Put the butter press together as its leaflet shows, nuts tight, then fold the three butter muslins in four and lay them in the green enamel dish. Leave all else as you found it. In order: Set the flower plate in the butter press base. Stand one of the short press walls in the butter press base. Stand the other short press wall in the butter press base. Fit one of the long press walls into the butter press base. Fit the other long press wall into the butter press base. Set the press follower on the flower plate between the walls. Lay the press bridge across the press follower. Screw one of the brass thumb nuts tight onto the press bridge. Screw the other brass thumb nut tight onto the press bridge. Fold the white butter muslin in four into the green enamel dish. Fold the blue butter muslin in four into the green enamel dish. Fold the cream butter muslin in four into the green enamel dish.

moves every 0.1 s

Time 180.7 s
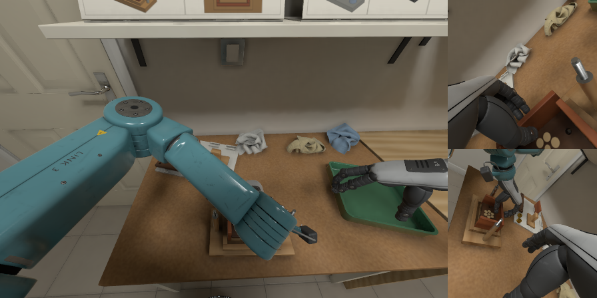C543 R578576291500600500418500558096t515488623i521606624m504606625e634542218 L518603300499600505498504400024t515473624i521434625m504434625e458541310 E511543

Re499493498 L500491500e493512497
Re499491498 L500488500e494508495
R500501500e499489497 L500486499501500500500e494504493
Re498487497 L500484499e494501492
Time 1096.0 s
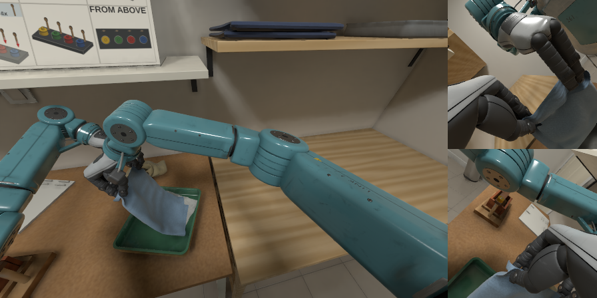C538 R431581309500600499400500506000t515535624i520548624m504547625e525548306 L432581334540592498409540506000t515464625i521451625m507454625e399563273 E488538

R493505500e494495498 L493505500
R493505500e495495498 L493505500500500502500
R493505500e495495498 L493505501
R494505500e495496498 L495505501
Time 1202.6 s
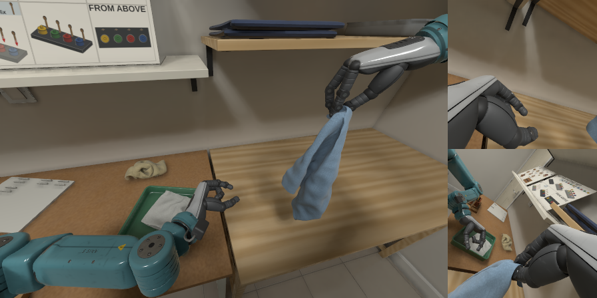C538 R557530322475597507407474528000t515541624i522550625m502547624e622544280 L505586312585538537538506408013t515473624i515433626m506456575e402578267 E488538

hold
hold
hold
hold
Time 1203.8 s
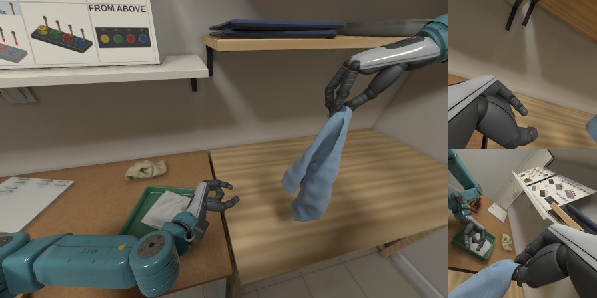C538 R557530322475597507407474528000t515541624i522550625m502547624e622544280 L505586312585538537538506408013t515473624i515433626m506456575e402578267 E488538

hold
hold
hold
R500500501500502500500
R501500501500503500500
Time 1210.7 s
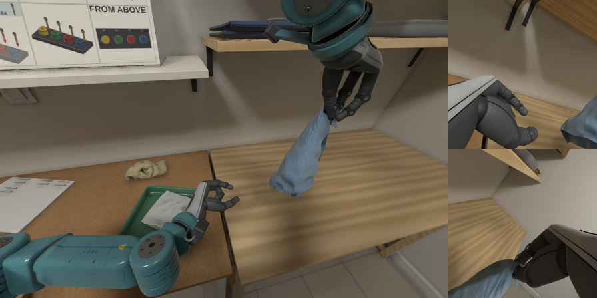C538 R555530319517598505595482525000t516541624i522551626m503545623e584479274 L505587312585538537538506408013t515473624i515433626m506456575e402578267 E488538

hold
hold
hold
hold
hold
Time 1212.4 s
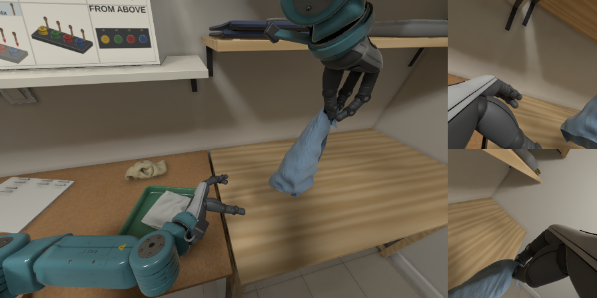C538 R555530319517598505595483526000t516541624i522551626m503545623e584479274 L505587312585538537538506408096t515510624i520395624m503401626e402578267 E488538

Lm501493499
hold
L501501500t500492501i500507501m500505500
L503506502500501499500t500487501i500513501m500512500
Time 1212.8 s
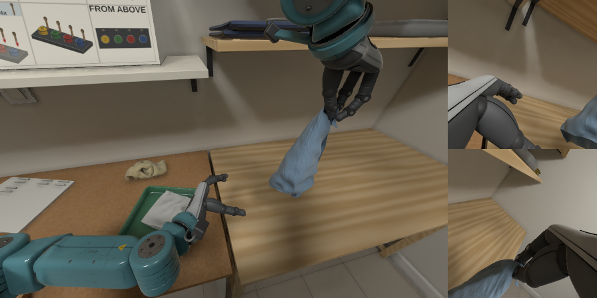C538 R555530319517598505595483526000t516541624i522551626m503545623e584479274 L505587312585538537538506408096t515511623i521396625m504395625e402578267 E488538

L507512505500501497500t500485501i500515501m500512500
L512518509500502495500t500487500i500512500m500512500e509521491
L517522512500503495500t500487500i500512500m500512500e514531485
L519523514500503494500t500487500i500512500m500512500e518531485
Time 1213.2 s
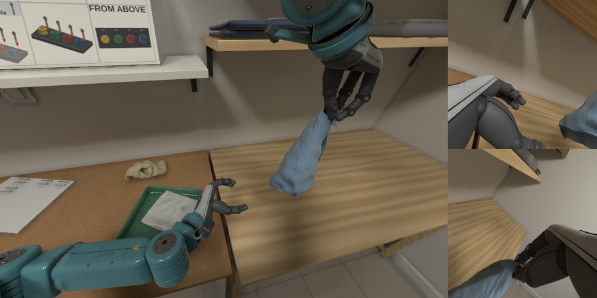C538 R555530319517598505595482526000t516541624i522551626m503545623e584479274 L510594316588533534535504406065t515493624i521414625m504412625e406586263 E488538

L520522514500503494500t500487500i500512500m500512500e521528486
L520519514501503494500t500490500i500510500m500512500e523524488
L521516515501503494500t500498500i500505500m500505500e525522489
L523513515500502494500t500498500i500503500m500505500e528519492
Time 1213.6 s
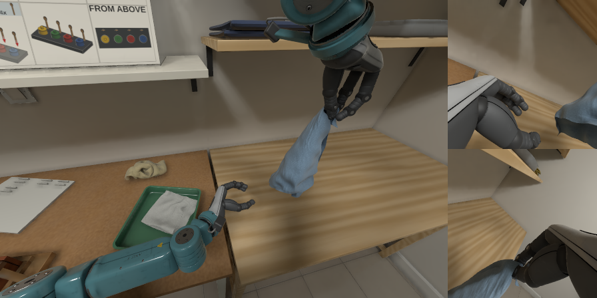C538 R555530319517598505595482526000t516541624i522551626m503545623e584479274 L519602322592525530531502405040t515481624i521427625m504425625e415597258 E488538

L524511515500502494500t500501500m500501500
L526509516501502494500t501492499i500506499m500503499
L525508516501502495500t500498500i500501500m500501500
L520505512501502496500t500493499i500504499m500503500
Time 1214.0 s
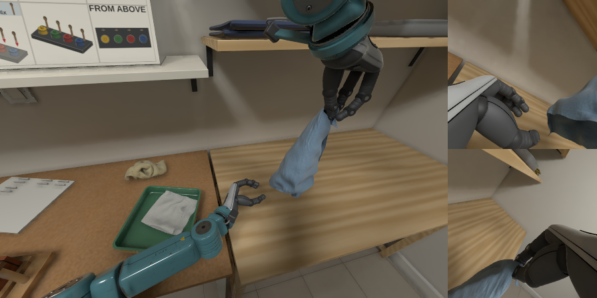C538 R555530319517598505595482526000t516541624i522551626m503545623e584479274 L530606329595517527527500404033t515477624i521430625m504428625e428602257 E488538

L514502508501501497500t500502500i500498500m500500501e520507495
L507501504e512506495
Lt500503501i500497501m500499500e504502498
R500500500
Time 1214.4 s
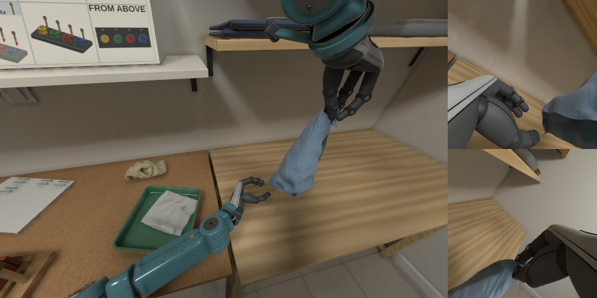C538 R555530319517598505595482526000t516541624i522551626m503545623e584479274 L533606331596514526526500404035t515479624i521428625m504428625e434604256 E488538

hold
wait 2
L502501501
L505502503
L510502505
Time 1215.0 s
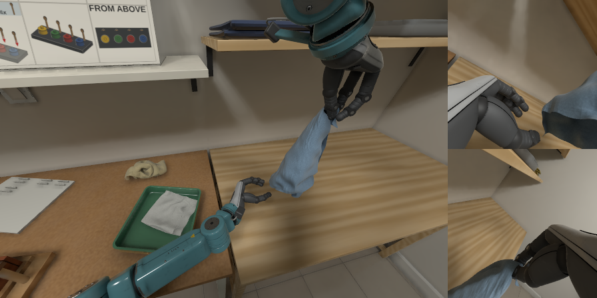C538 R555530319517598505595482526000t516541624i522551626m503545623e584479274 L534606331595514526526500404036t515479625i521428626m504428625e435604256 E488538

L513502506
L514502506
L514503505e513496506
L514502504e511493510
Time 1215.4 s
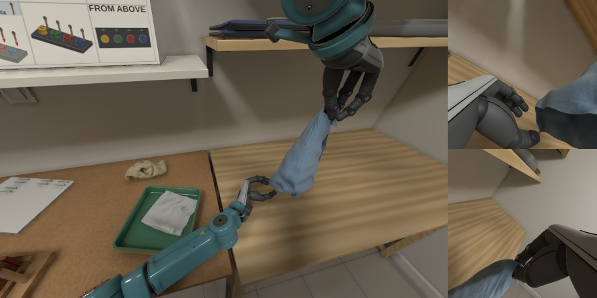C538 R555530319517598505595482526000t516541624i522551626m503545623e584479274 L540607334596514526526500404036t515479625i521428626m504428625e441603258 E488538

L515501504e511492510
L515501503e512492509
L515501503
L515500503
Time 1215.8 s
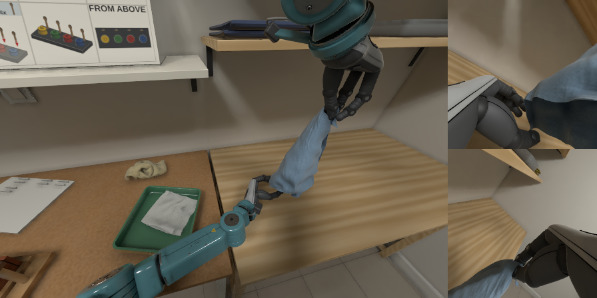C538 R555530319517598505595482526000t516541624i522551626m503545623e584479274 L547608335596514526526500404036t515479625i521428626m504428625e447600261 E488538

L514500503
L512500502e511495504
L508500501
L504500501
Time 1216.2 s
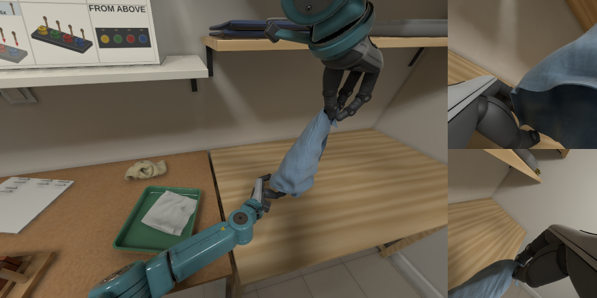C538 R555530319517598505595482526000t516541624i522551626m503545623e584479274 L551608336595514526527500404036t515479625i521428626m504428625e452598262 E488538

hold
hold
hold
L499498500t500494500i500506500m500505500
L499496500499501500500
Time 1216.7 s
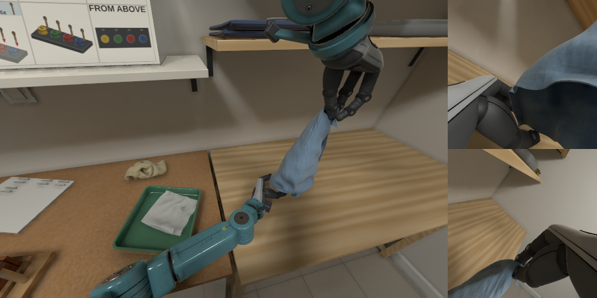C538 R555530319517598505595482526000t516541624i522551626m503545623e584479274 L552608336595514526527500404034t515478625i521429626m504429625e452598262 E488538

L499496500t500494500i500506500m500505500
L500498500500500500500t500495500i500506500m500505500
Lt500495500i500506500m500505500
Lt500495500i500506500m500505500
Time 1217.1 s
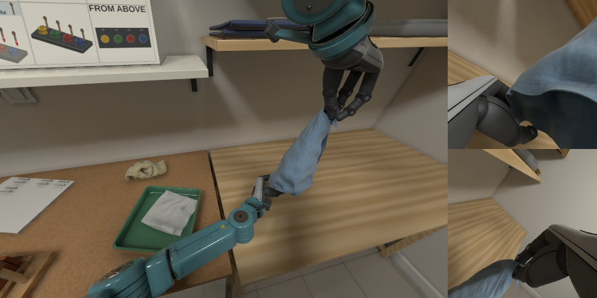C538 R555530319517598505595483526000t516541624i522551626m503545623e584479274 L552607336596514526526500403019t515470625i521437626m504436625e451598263 E488538

Lt500495500i500506500m500505500
Lt500495500i500506500m500505500
Lt500495500i500507500m500505500
Lt500494500i500507500m500505500
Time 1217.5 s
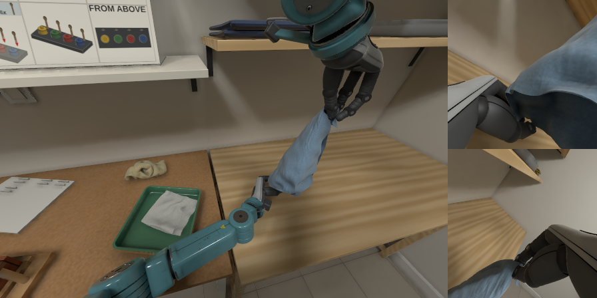C538 R555530319517598505595483526000t516541624i522551626m503545623e584479274 L552607336596514526526500403006t516464625i521444626m504442625e451598263 E488538

Lt500494500i500507499m500505500
Lt500494500i500507498m500505500
Lt500493500m500505500
Lm500505500
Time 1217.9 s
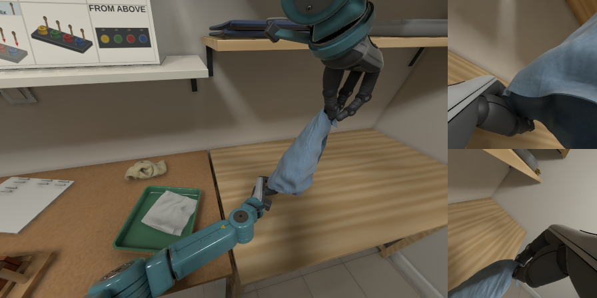C538 R555530319517598505595483526000t516541624i522551626m503545623e584479274 L552607336596514526526500403000t515460626i521450625m504448626e451598263 E488538

Lt500493499m500505500
Lt501489497i499506498m500504499
Lt502478492i498514494m500507496
Lt504467485i497521490m501510494
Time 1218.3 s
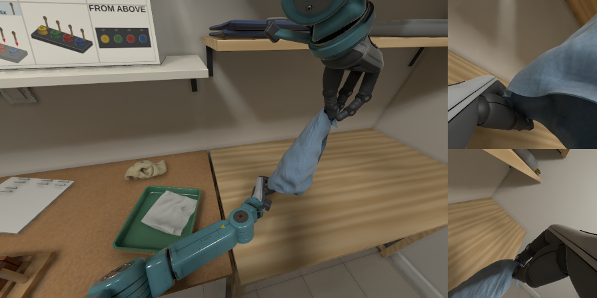C538 R555530319517598505595483526000t516541624i522551626m503545623e584479274 L552607336596514526526500403000t514457626i520449626m504451626e451598263 E488538

Lt505465484i498523489m501510494
Lt505466484
hold
hold
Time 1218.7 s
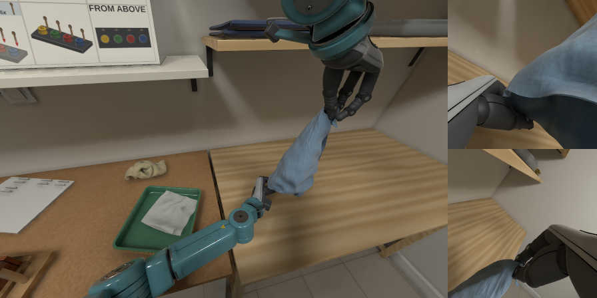C538 R555530319517598505595483526000t516541624i522551626m503545623e584479274 L552607336596514526526500403000t515457625i522450626m507452625e451598263 E488538

hold
hold
hold
hold
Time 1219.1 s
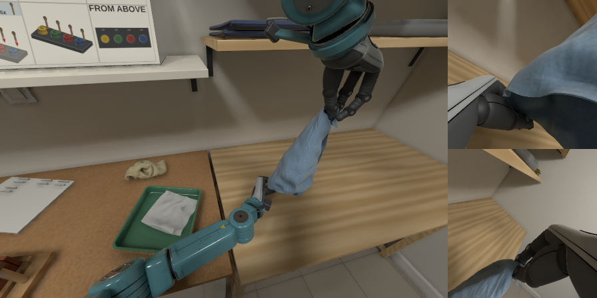C538 R555530319517598505595483526000t516541624i522551626m503545623e584479274 L552607336596514526526500403000t515457625i522450626m507452625e451598263 E488538

L499500500
L498500500
L498500500
L497500499500500501500
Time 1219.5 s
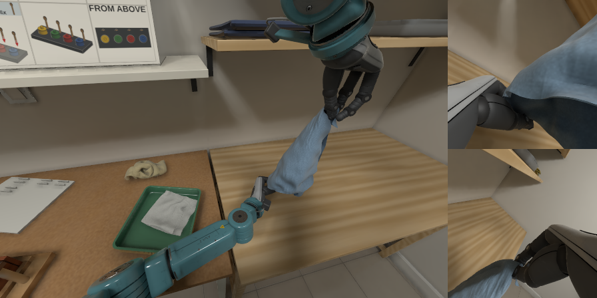C538 R555530319517598505595483526000t516541624i522551626m503545623e584479274 L551607336596514526526500403000t515457625i522450626m507452625e451598263 E488538

L496500499
L496501499
L496500499500500501500
L496500499
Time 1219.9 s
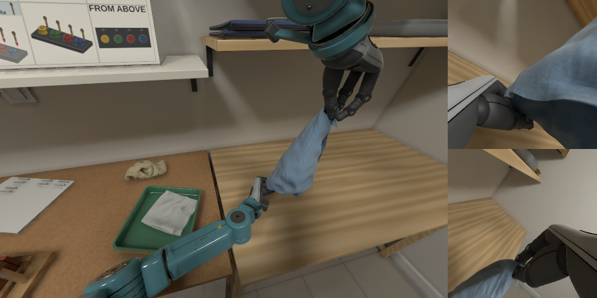C538 R555530319517598505595483526000t516541624i522551626m503545623e584479274 L549607336595515526526500403000t515457625i522450626m507452625e449598263 E488538

L495500499499500501500
L494500499499500501500
L494500499500500501500
L495500499500500501500
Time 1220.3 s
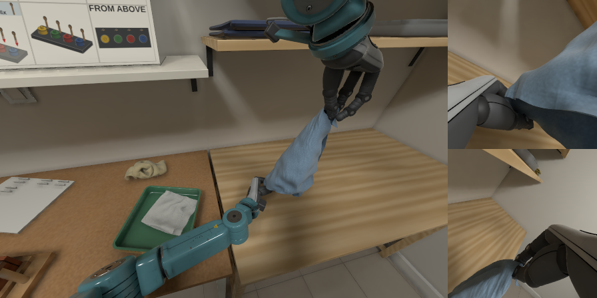C538 R555530319517598505595483526000t516541624i522551626m503545623e584479274 L547607335595517526526500404000t515457625i522450626m507452625e446598264 E488538

L495500498
L494500498500500501500e491496505
L494500499500500502500e491496505
L494500500
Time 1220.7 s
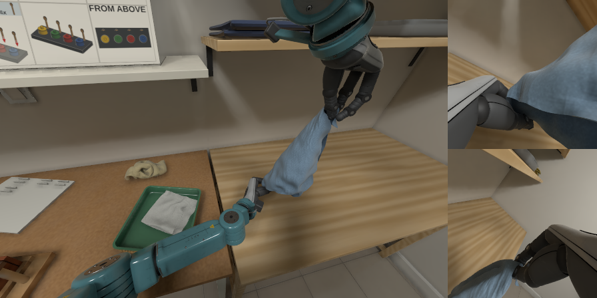C538 R555530319517598505595483526000t516541624i522551626m503545623e584479274 L545607335595519526526500404000t515457625i522450626m507452625e443597265 E488538

L495501499499500501500
L495500498
L494500498500500501500
L494500499500500502500
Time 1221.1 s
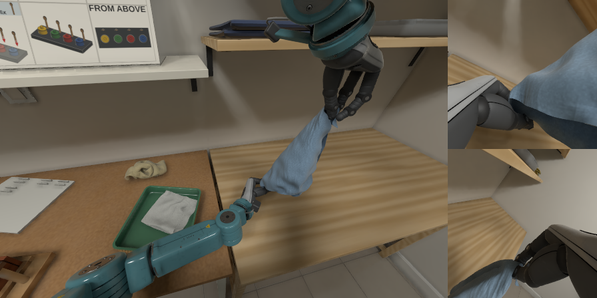C538 R555530319517598505595483526000t516541624i522551626m503545623e584479274 L542607334594520526526500404000t515457625i522450626m507452625e440597265 E488538

L495500499
L495500499499500501500e495502498
L494500498e495503496
L494500499500500501500e495502497
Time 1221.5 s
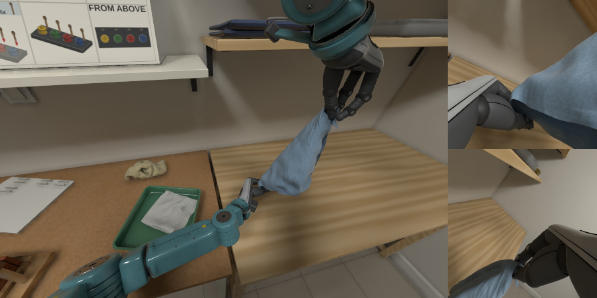C538 R555530319517598505595483526000t516541624i522551626m503545623e584479274 L540607333594522526527499404000t515457625i522450626m507452625e438597265 E488538

L494500499e494500499
L495500499500500501500e494499500
L495500499499500502500e494499501
L494501498e493499501
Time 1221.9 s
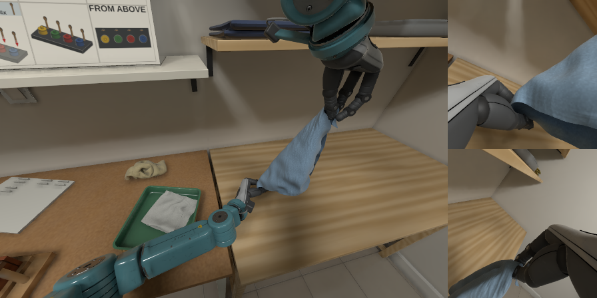C538 R555530319517598505595483526000t516541624i522551626m503545623e584479274 L538607333594524526527500404000t515457625i522450626m507452625e435597265 E488538

L494500498
L495500499500500501500
L495500499
L494500499500500501500
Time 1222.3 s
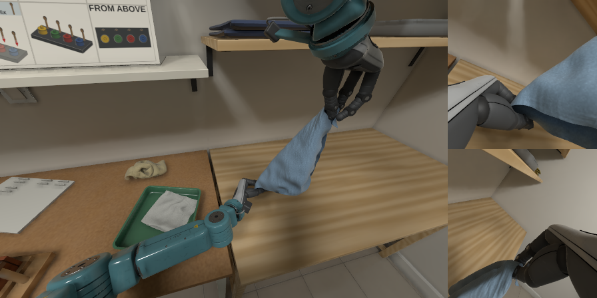C538 R555530319517598505595483526000t516541624i522551626m503545623e584479274 L535607332593526526527500404000t515457625i522450626m507452625e432596265 E488538

L494500499500500501500
L494500499500500502500
L495500498
L495500498499500501500
